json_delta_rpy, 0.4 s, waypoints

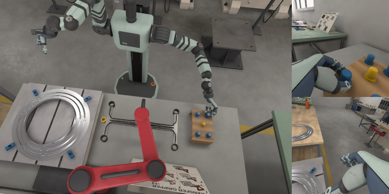R 440 -397 479, 51 -26 -82, -64 -75 -16, 81, tips 13 -10 103, 18 89 104, 3 90 105, -11 90 102. L 468 633 102, 80 -22 -56, -27 -96 0, 23, tips 13 -20 105, 20 -55 106, 5 -56 106, -8 -34 56. Base. Camera 977 260 1201, -45 -6 -89, -20 98 3

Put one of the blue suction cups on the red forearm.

{"right": {"position": {"x": -0.1, "y": -0.1, "z": 0.0}, "rotation": {"roll": 0.1, "pitch": 0.0, "yaw": 0.0}}, "left": {"position": {"x": 0.3, "y": 0.3, "z": 5.7}, "rotation": {"roll": 0.0, "pitch": 0.1, "yaw": -0.2}, "grip": 0.07, "thumb": {"thumb_x": 0.8, "thumb_y": -8.5, "thumb_z": -2.5}, "index": {"index_x": -1.0, "index_y": 4.0, "index_z": -2.0}, "middle": {"middle_x": 0.0, "middle_y": 4.0, "middle_z": -2.0}, "ring": {"ring_x": 0.0, "ring_y": 0.0, "ring_z": -3.1}}, "base": {"forward": -0.1, "left": -0.1, "turn_left": 0.0}}
